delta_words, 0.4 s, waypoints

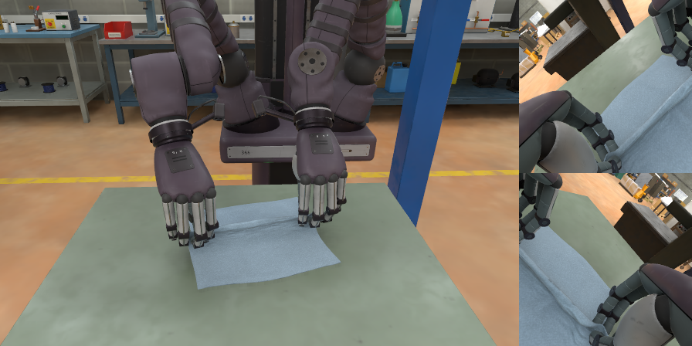R -94 361 474, 0 100 1, 45 1 -89, 0, tips 16 31 139, 21 47 141, 4 46 140, -13 43 136, -27 45 121. L 78 361 521, 0 100 0, -6 0 100, 0, tips 16 -33 139, 21 -47 141, 4 -45 140, -13 -42 136, -28 -45 121. Camera 1290, 0 47 88, 100 0 0

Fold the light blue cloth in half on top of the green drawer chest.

R left 1 up 24 tipaway 0t501518494i499489495m500493497r500500500l500501500 L right 1 up 24 away 1 tipaway 0t501483494i498511495m500506497r500500500l500500500
